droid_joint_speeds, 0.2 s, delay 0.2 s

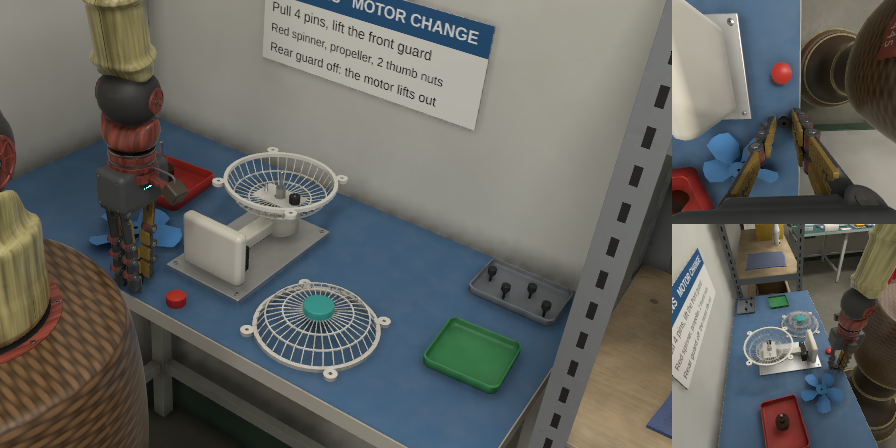R joints -26 4 49 117 0 10 -75, 327 148 825, -1 0 -100, -98 -20 1, 26. Torso joints 248. Base. Camera -216 -705 1565, 63 56 -54, 70 -71 9

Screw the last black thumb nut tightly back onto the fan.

[0.00, 0.00, 0.00, 0.00, 0.00, 0.00, 0.00, 1.00, 0.000, 0.000, 0.000, 0.00]
